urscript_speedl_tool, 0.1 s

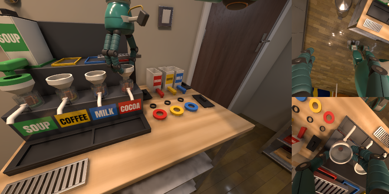R -67 78 321, -1 100 -1, -49 -1 -87, 49, tips 0 -33 145, 12 33 146, -12 34 146. L -364 -75 -173, 0 100 0, 79 0 61, 126, tips 0 75 145, 12 -74 147, -12 -74 147. Base. Head -38 31. Camera 286, 0 52 85, 100 0 0

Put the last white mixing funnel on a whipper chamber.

speedl(in_tool([0.000, -0.002, 0.011, 0.00, 0.00, 0.00]), a=5) # right
rq_move(185) # right
set_thumb([0.000, 0.000, 0.000]) # right
set_index([0.000, 0.000, 0.000]) # right
set_middle([0.000, 0.000, 0.000]) # right
speedl(in_tool([0.000, 0.000, 0.000, 0.00, 0.00, 0.00]), a=5) # left
rq_move(0) # left
set_thumb([0.000, 0.000, 0.000]) # left
set_index([0.000, 0.000, 0.000]) # left
set_middle([0.000, 0.000, 0.000]) # left
set_base([0.000, 0.000, 0.00])
set_head([0.00, 0.00])
